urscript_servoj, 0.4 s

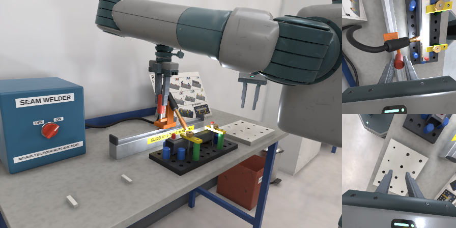R joints 81 74 -84 127 -94 89 125, 450 -397 158, 0 0 -100, 96 30 0, 44. L joints 100 18 -101 91 99 -82 -19, 625 40 201, 0 1 -100, -100 0 0, 30. Torso joints 777. Base. Camera -98 726 444, 67 -69 -28, -71 -71 6
servoj([1.4111, 1.2999, -1.4574, 2.2173, -1.6319, 1.5600, 2.1853]) # right
rq_move(168) # right
servoj([1.7368, 0.3211, -1.7656, 1.5891, 1.7233, -1.4316, -0.3332]) # left
rq_move(196) # left
set_torso([0.777])
set_base([0.000, 0.000, 0.0000])

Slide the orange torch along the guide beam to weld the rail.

servoj([1.4105, 1.3002, -1.4576, 2.2160, -1.6319, 1.5592, 2.1835]) # right
servoj([1.7345, 0.3068, -1.7624, 1.5784, 1.7263, -1.4321, -0.3318]) # left
rq_move(254) # left
set_base([0.000, 0.000, 0.0003])
